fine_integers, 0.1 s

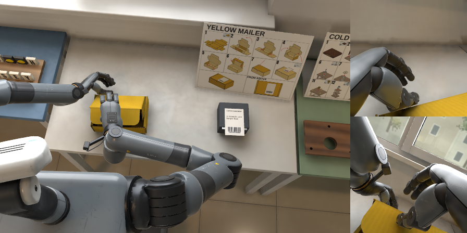R 457 17 189, 54 28 -79, 83 -2 56, 39, tips 16 18 124, 26 74 125, 6 74 125, -15 74 121. L 598 33 66, 0 -70 -71, -100 1 0, 24, tips 17 -27 124, 25 -67 124, 6 -67 124, -14 -68 121. Base. Camera -21 -242 1298, 37 0 -93, 2 -100 1
45654,1720,18896,18950,20342,8914,3905,1627,1843,12404,2598,7380,12459,560,7417,12460,-1501,7401,12060,59805,3289,6570,17579,-17699,7245,2352,1706,-2700,12368,2532,-6678,12437,560,-6726,12419,-1441,-6753,12140,0,0,0

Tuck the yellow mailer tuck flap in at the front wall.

45557,1717,18275,19022,20393,8843,3955,1626,1779,12327,2653,7428,12465,560,7391,12454,-1456,7355,12056,59815,3277,6531,17583,-17692,7250,2423,1645,-2688,12300,2524,-6686,12435,560,-6734,12416,-1395,-6751,12143,-3,0,2
